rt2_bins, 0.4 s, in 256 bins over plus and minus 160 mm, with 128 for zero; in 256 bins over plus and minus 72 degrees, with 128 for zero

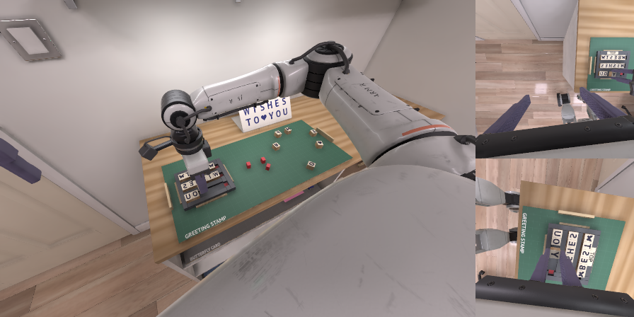R 423 -112 71, -1 0 -100, 99 -15 -1, 25. L 440 199 297, 0 0 -100, 0 -100 0, 128. Base. Camera 135 -46 492, 55 -39 -74, -58 -82 0

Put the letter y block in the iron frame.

0 128 130 108 128 128 128 213 128 128 128 128 128 128 0 128 128 128
